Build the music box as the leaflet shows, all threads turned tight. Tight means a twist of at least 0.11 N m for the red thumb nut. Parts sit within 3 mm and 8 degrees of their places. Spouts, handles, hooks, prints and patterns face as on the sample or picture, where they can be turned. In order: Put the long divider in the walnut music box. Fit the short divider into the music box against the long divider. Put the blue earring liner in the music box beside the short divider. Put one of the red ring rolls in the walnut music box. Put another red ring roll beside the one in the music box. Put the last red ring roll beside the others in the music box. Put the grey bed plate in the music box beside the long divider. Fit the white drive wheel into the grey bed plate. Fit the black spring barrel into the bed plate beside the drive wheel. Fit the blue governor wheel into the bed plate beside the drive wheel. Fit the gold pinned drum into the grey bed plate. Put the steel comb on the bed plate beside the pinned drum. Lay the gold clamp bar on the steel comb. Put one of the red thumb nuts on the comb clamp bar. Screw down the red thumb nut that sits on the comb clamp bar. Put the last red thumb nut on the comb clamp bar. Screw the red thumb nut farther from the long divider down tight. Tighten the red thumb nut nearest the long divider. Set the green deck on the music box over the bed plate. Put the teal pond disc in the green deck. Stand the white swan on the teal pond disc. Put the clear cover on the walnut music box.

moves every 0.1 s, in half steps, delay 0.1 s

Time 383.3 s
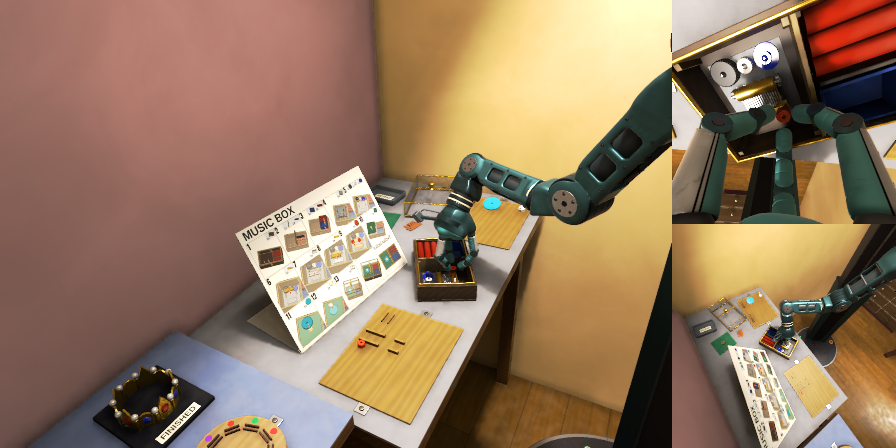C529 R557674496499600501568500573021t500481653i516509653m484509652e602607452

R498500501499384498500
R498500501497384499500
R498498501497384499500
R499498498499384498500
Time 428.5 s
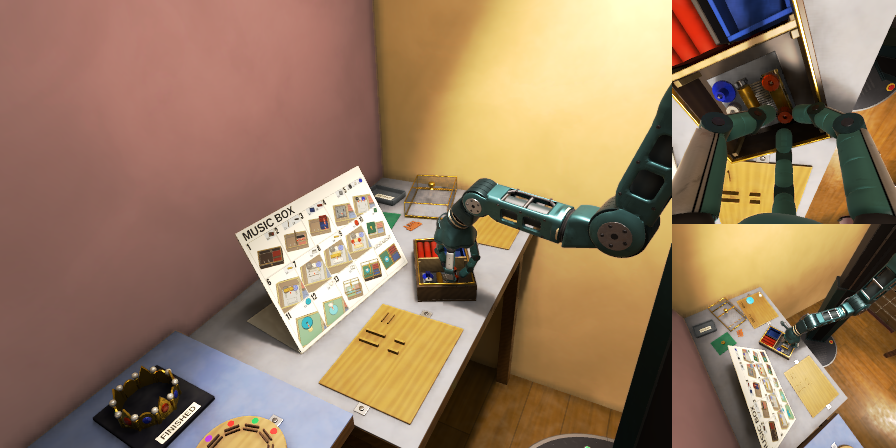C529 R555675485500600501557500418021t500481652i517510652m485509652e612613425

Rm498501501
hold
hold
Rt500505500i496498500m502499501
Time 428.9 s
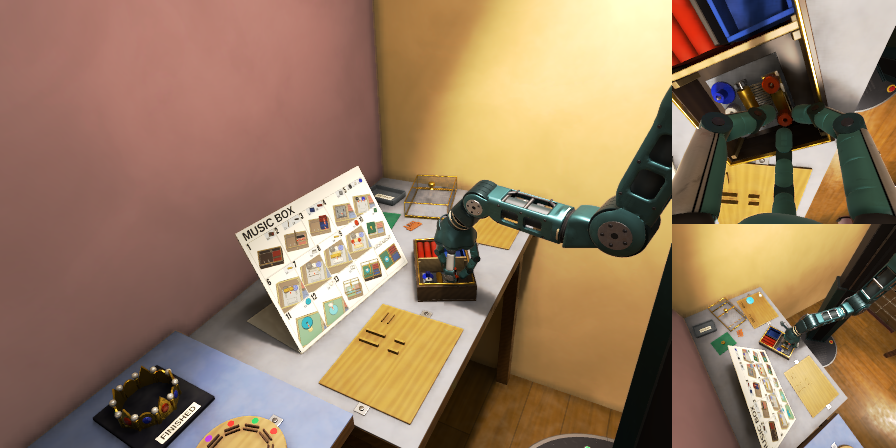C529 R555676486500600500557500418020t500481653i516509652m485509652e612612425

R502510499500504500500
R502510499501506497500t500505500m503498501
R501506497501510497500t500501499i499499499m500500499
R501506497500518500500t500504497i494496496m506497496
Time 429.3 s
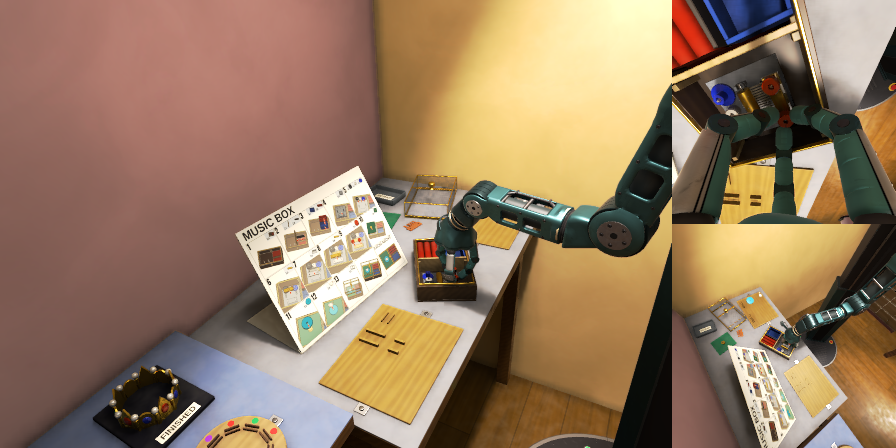C529 R555676486500600500555500416014t500486653i514508652m487507653e612612425

R501506497500528500500t500509495i488493493m511494493
R501506497500544500500t500511494i485492491m514492491
R501504497500564500500i486492492m514492492
R501504497500588500500
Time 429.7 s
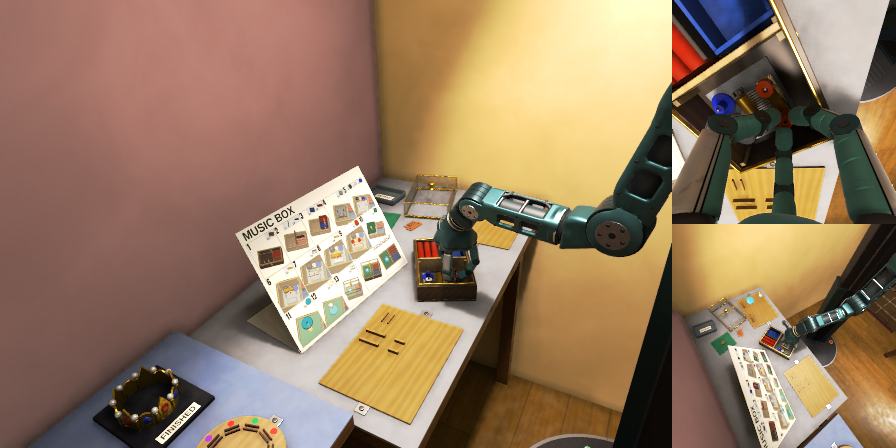C529 R555676486500600500533501406011t500487651i512507651m488507651e609612426

R500506496500604500500
R501504497500614500500m512493493
R499504498499616498500
R499504496499616498500
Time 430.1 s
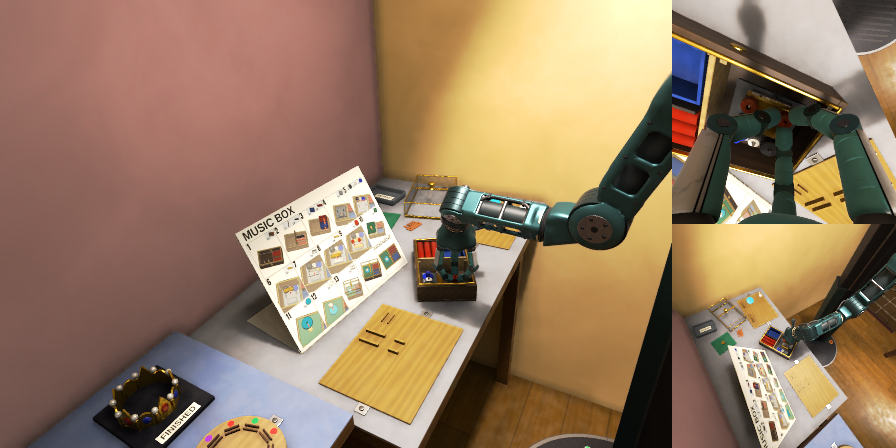C529 R555676486499600500461500408011t500487651i513507651m489507650e599608431

R499502496499616498500
R499502496500616500500
R497506497501616497500
R497506497501616497500
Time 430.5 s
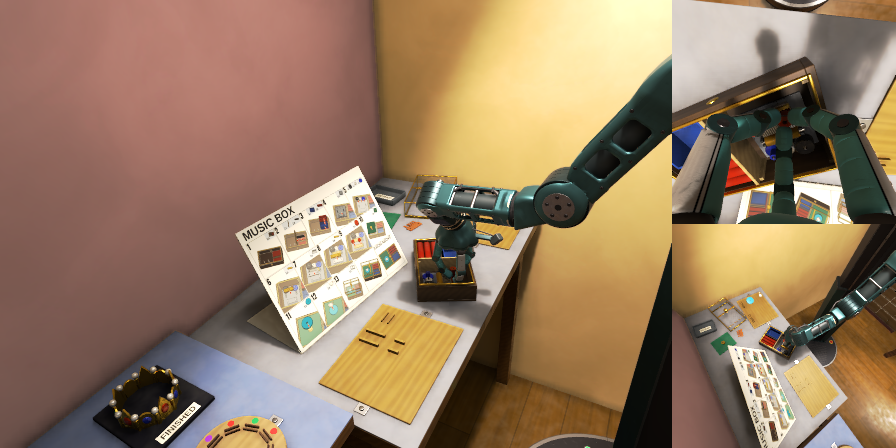C529 R555676486499600500406499466010t500487651i512507651m489507651e588600442

R497506499501616497500
R497504499501616497500
R497502499500616500500
R499502498500616500500
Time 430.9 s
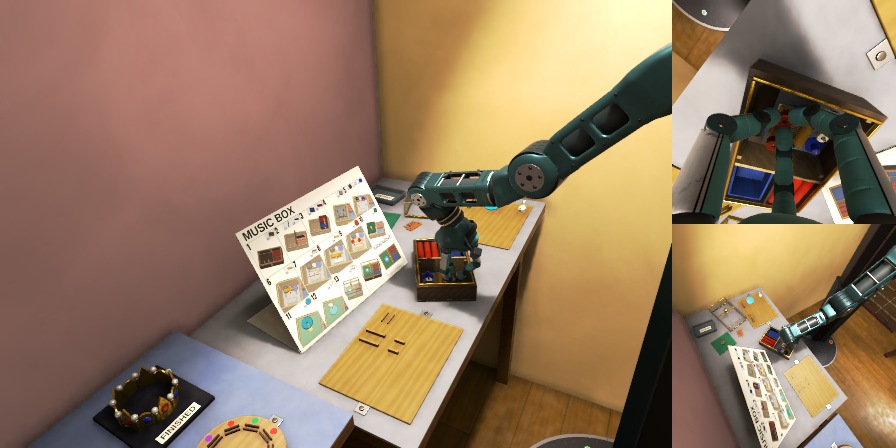C529 R555676486500600501411500545011t500487651i512507651m489507651e584592453

R498502501500616500500
R498502501500616500500
R498504501500616500500
R498504501500614500500
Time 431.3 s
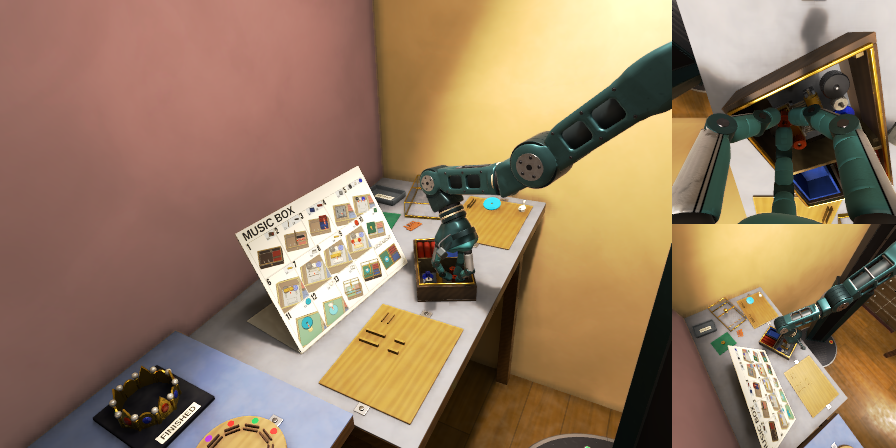C529 R555676485500600501473499596011t500487651i512507651m488507651e591595455

R498502501498614501500
R501502502501616502500
R501504502501616502500
R500504500500616500500
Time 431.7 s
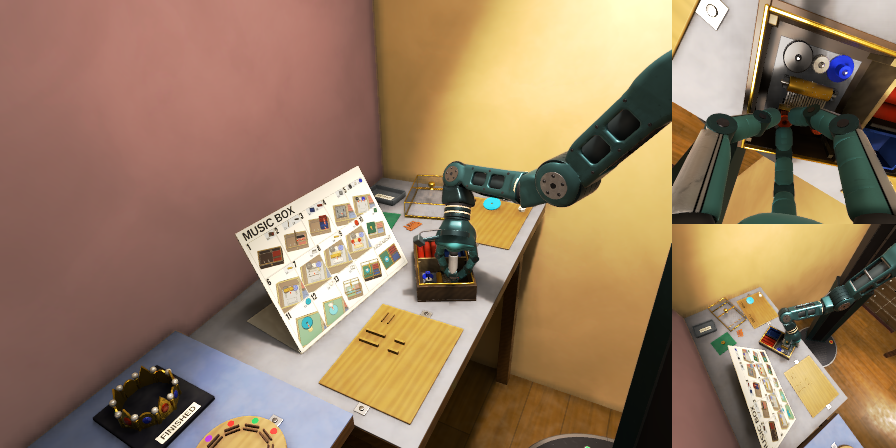C529 R555676485500600501552499585010t500487651i512507651m489507651e602604446

R500504500500614500500
R501504502501614502500
R501504502501616502500
R502504499500614500500
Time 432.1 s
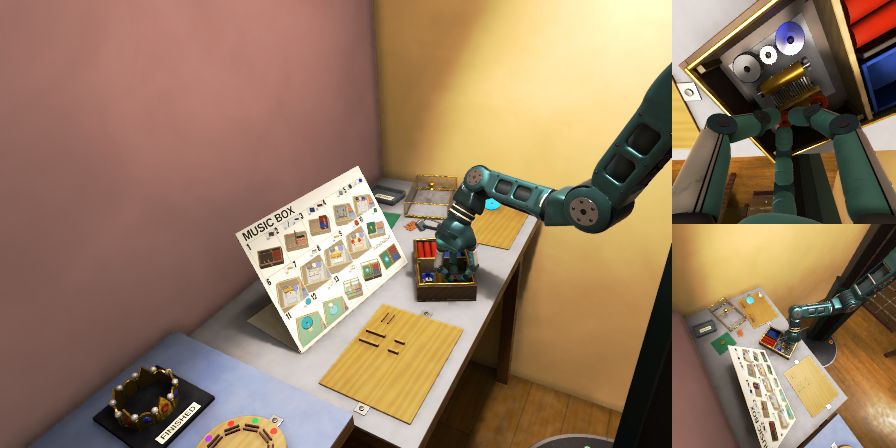C529 R555676485500600500598500521010t500487651i512507651m488507651e610610434

R502504499500610500500
R502504499502596499500
R500504500503576501500
R499506498503546501500t500507497i490493494m507495496
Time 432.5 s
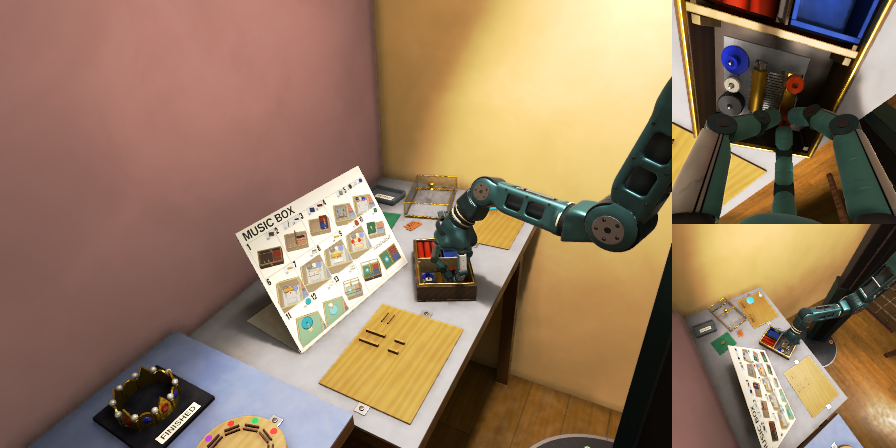C529 R555676486500600500587500451010t500487651i512507651m489506650e613612426

Rt500503499i495496497m502498499
Rt500502500i496497498m501498500
R499506498501502497500t500503499i496497498m501498500
Ri496496498m501498499
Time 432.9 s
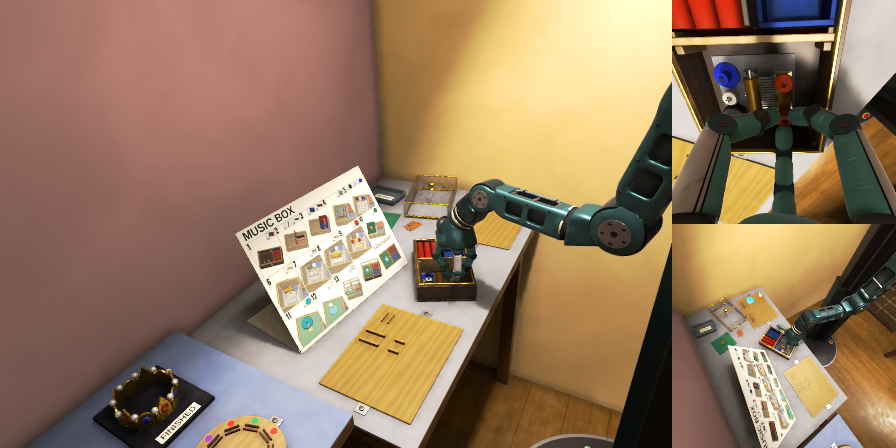C529 R555676486499600500580501440011t500486652i513507651m489507651e613613426

Ri495496497m502497498
Rt500503499i496497498m501498499
R499502498t500501500i498499499m500499500
R499498498t500499500i501500500m499500500
R499494498500490500500t500499500m499501500
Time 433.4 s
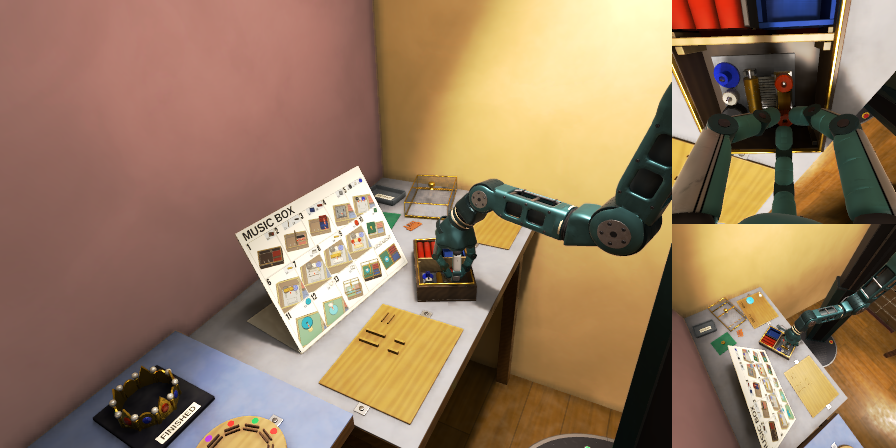C529 R555676486500600500580500439012t500486652i513508652m488507652e613613426

R501490497500478500500t500498500i502501500m498501500
R502488499502456499500t500498500m497501500
R502492499501434497500t500497500
R501496502499410498500t500497500m497501501
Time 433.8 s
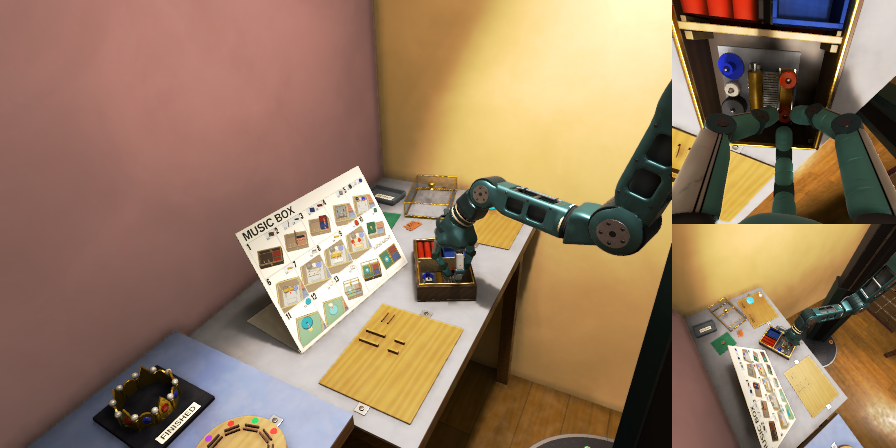C529 R555674485500600501591500459016t500484652i515509652m486508651e613612427

R501500502497392499500i501501500
R499500503498382501500i501501501
R499500503501382502500
R499500503500382500500
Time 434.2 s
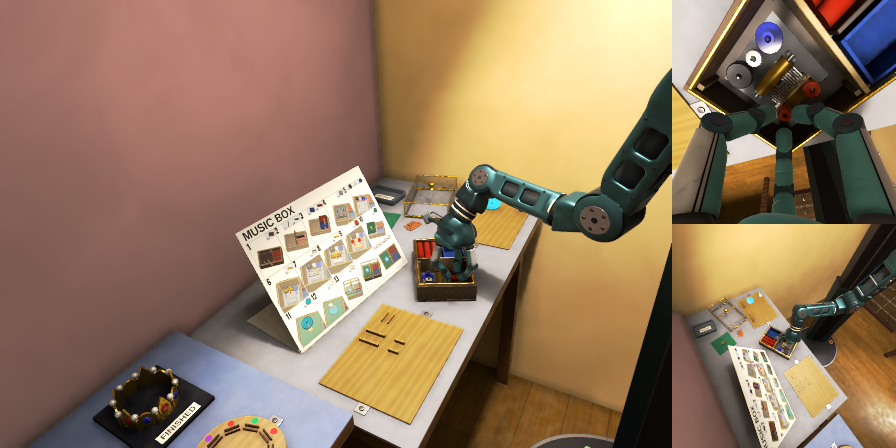C529 R555674485501600500594499535020t500481652i516509652m484509652e608609438

R501498502499382498500
R498498501497380499500
R498500501495380498500
R498500501492380496500
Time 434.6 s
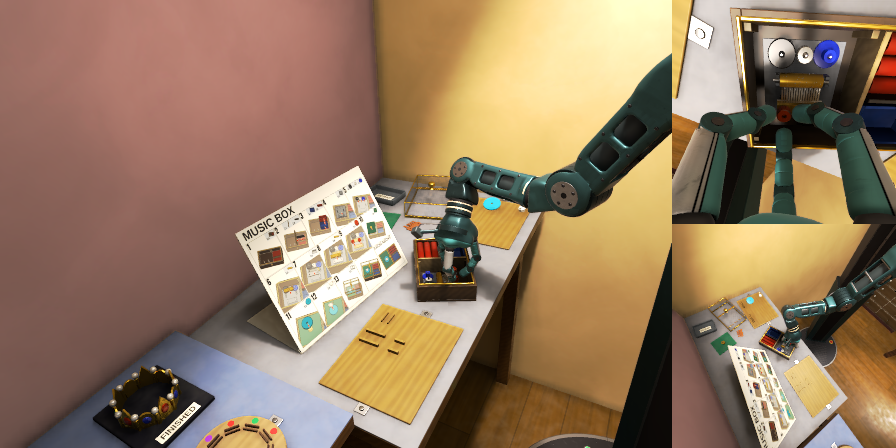C529 R555674485500600500535499594021t500481652i516510653m484509652e597600451

R498498501492382496500
R497498499493382498500
R499500498494382500500
R499500498494380502500
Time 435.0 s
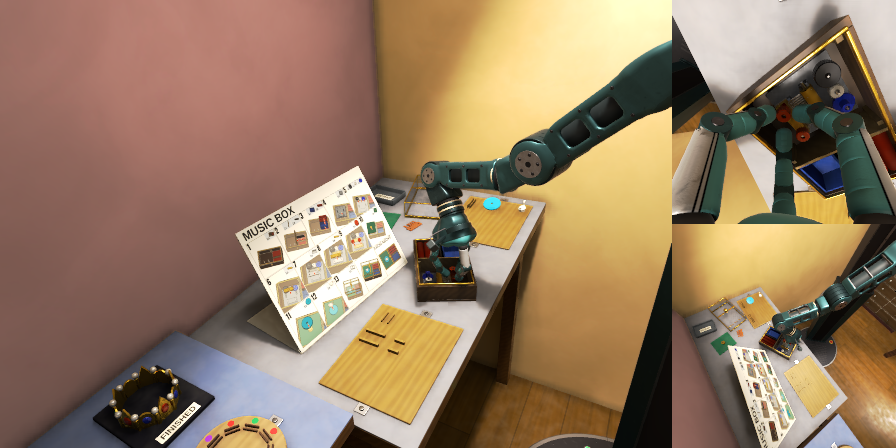C529 R555674486503600497451504587021t500481652i516510653m484509652e583587458

R499500498497380503500
R500500496500382504500
R500500496500382506500
R501500497502382506500
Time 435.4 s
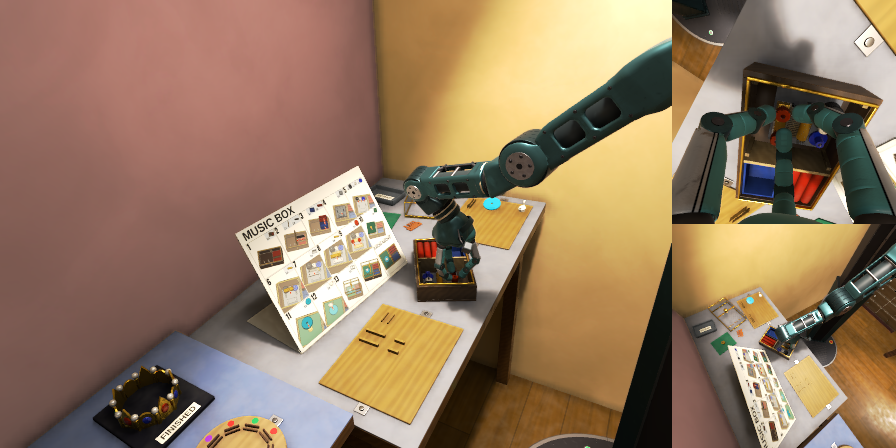C529 R555674485502600498402503520021t500481652i516510653m484509652e584595448

R504500499504382505500
R504500499503382503500
R501500497503380501500
R499502498502382499500
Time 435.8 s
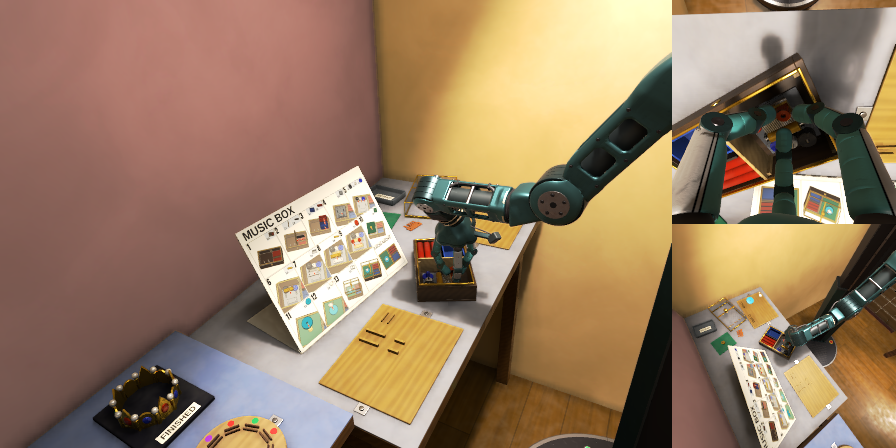C529 R555674486500600500421500439021t500481652i516510653m484509652e595606434

R502502499499382498500
R502500499500380500500
R502500499500382500500
R502500499501398502500
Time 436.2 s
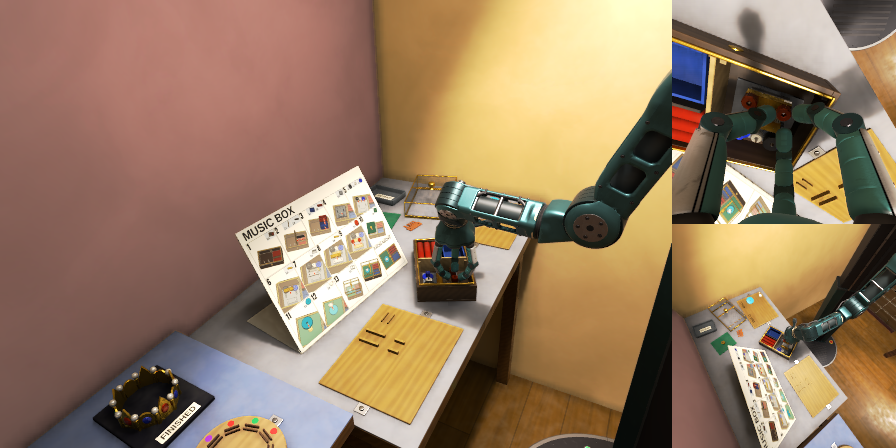C529 R555674485500600500495500400021t500481652i516510653m484509652e607611427

R500500500501416502500
R500504500503440501500
R501506502502462499500
R502514499500482500500
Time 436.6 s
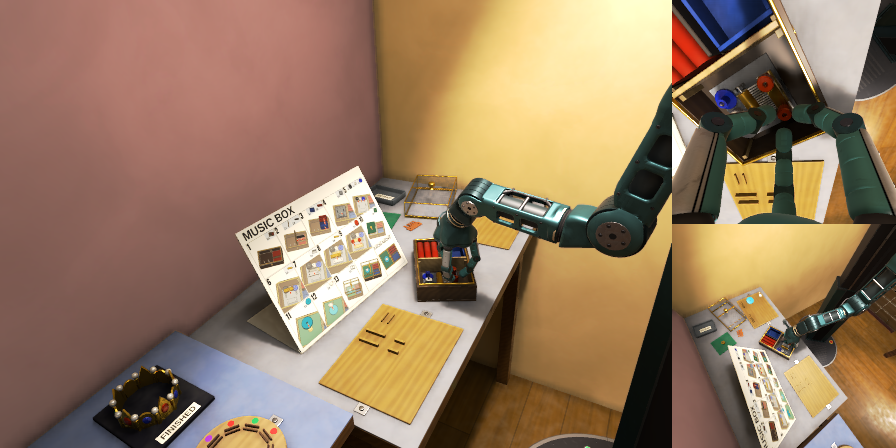C529 R555674485500600501548501412021t500481652i516510653m484509652e612613424

R500518500
R502514499
R502510499m498501501
hold
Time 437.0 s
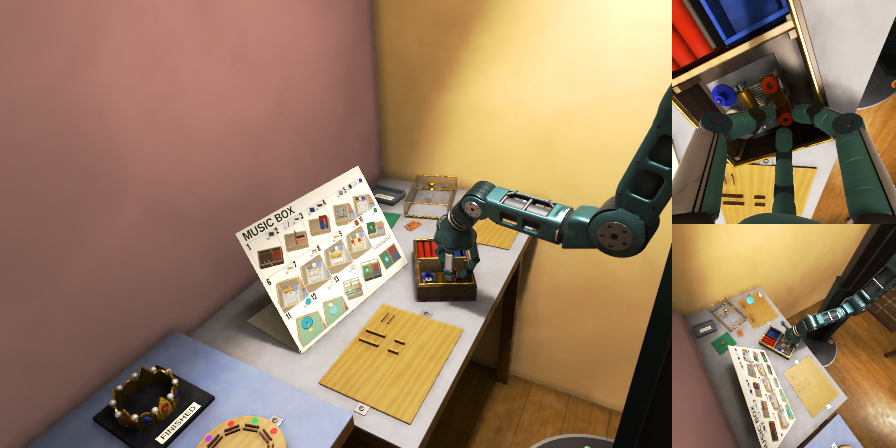C529 R555676486499600501552501415020t500481652i516509653m485509652e612612425

hold
R503510497499502498500t500504501i496497500m503498501
hold
R503508497499506498500t500505500i500500499m503498500
R501506497499510498500t500502498i497498498m502499498
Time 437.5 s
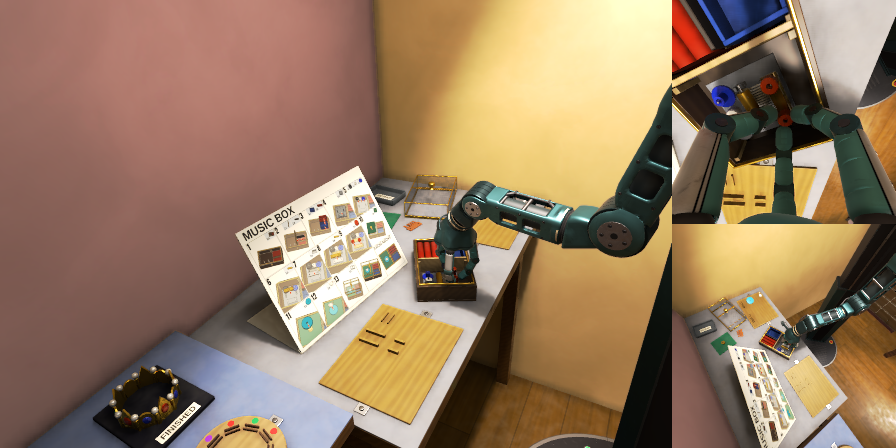C529 R555676486500600501552501414014t500485653i514508653m487507653e612613425

R499506498500518500500t500504497i492496496m507496496
R501506497500528500500t500508495i487493493m512493492
R501506497500546500500t500510495i485491491m515492491
R499506498500564500500
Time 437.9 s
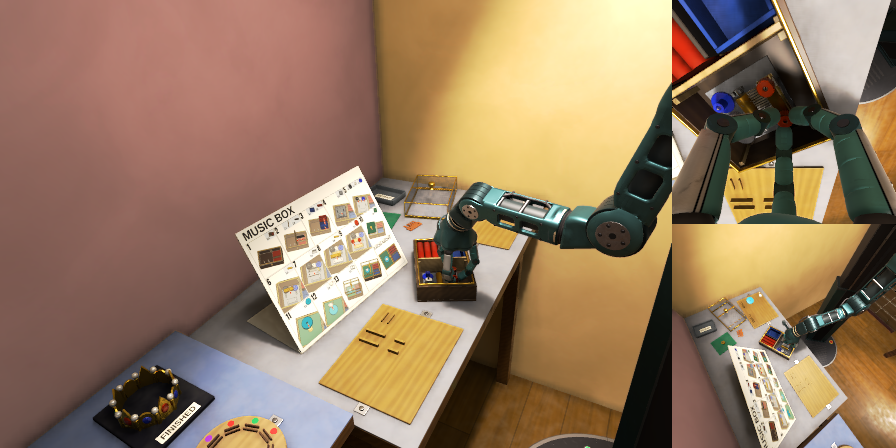C529 R555676486500600501538500408011t500487651i512507651m488507651e610612425

R499506498500586500500
R499506498500604500500
R499504498500612500500
R499504498500614500500
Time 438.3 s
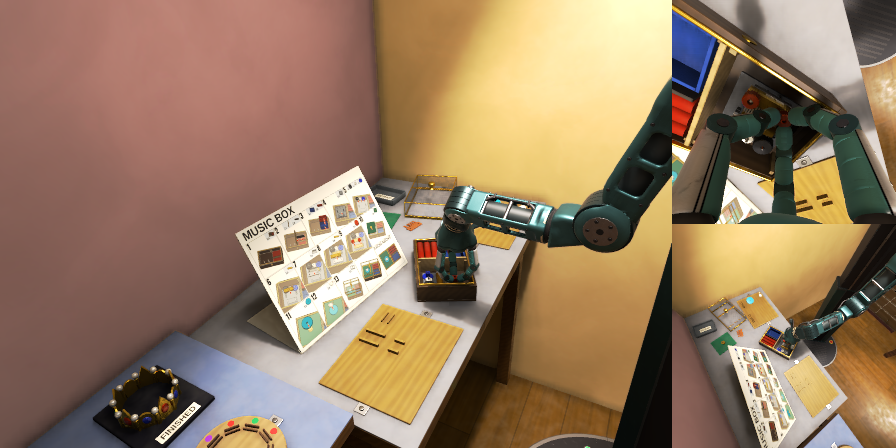C529 R555676485500600500476500403011t500486651i512507651m489507651e602609430

R499504498500616500500
R499504498499616498500
R499504498499614498500
R499506498499614498500t500508496i490494495m511494494
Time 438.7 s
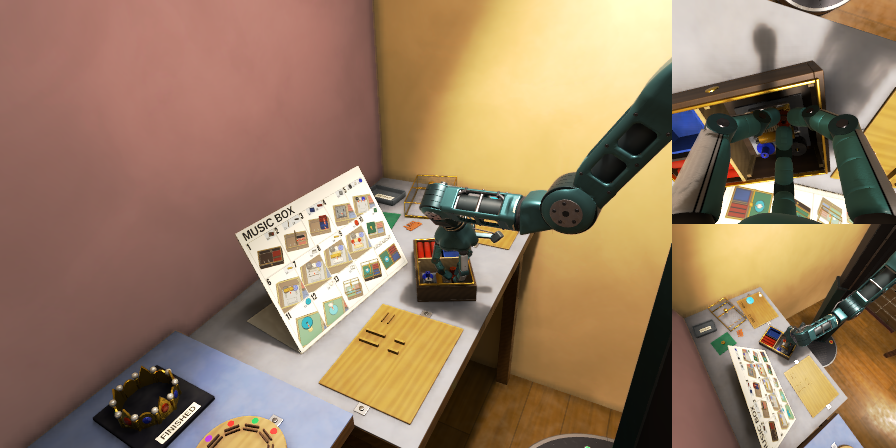C529 R555676485499600500413499450009t500487651i511506650m489506651e590602439

R499506498501616497500t500503498i496498498m506497497
R499506498501616497500t500502499i498499500m504498498
R499504498499616498500
R502504499500614500500t500505498i496497498m505496497
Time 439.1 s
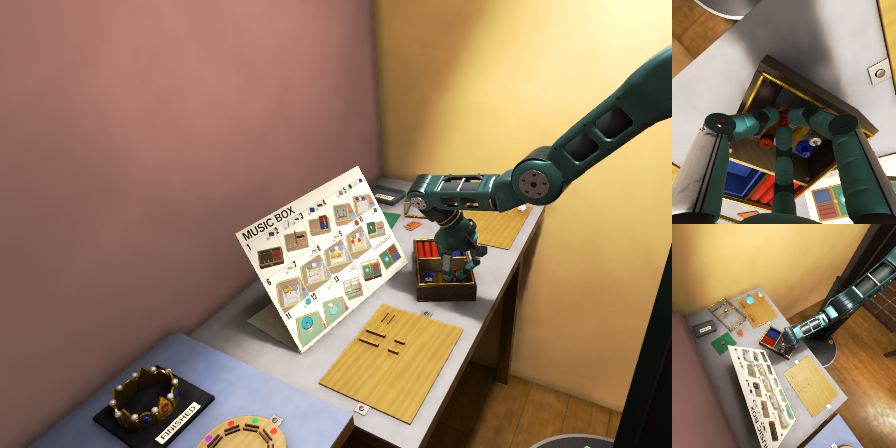C529 R555676486500600501404499529012t500485651i512507651m488507651e583593451

R502504499500614500500t500506497i494496497m506495496
R501502497498614501500t500507497i493496496m507495496
R501504497498614501500t500507497i492495496m508494496
R501504497498614501500t500508497i491495496m509493495
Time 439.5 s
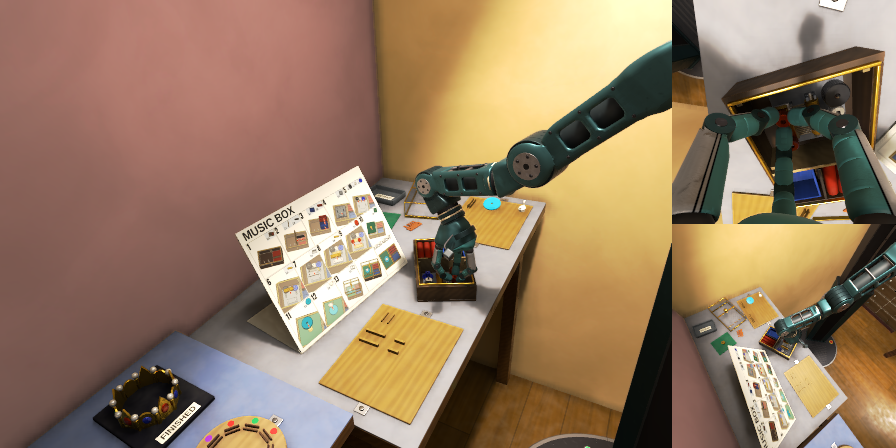C529 R555676486499600501456499590011t500485651i511507651m488507651e588593455

R501504497498614501500t500509496i490494495m511492494
R501504497498614501500i489493494m511492493
R499504498500614500500t500510495i488493493m512491492
R499504496500614500500i488492493m513491492
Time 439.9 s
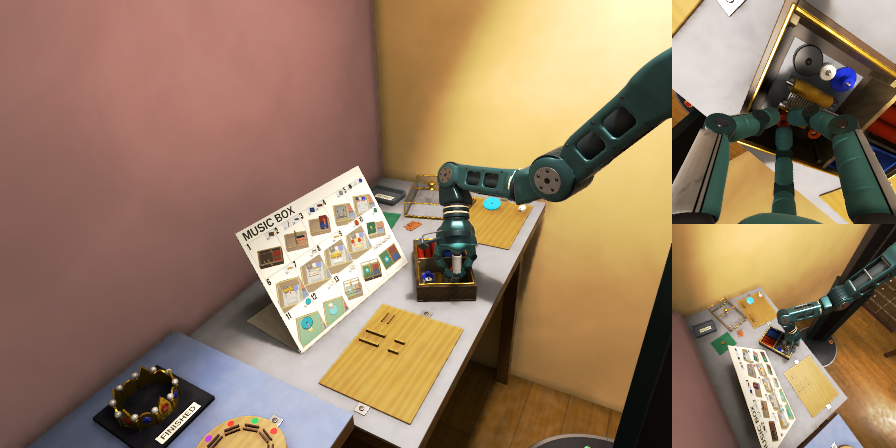C529 R555676486500600501535499594011t500486651i511506651m489507651e599602449

R499504496498614501500m512491493
R499506496498614501500t500510495m512491493
R499506496500614500500t500507497i491494495m509493495
R499504496500614500500m509492495
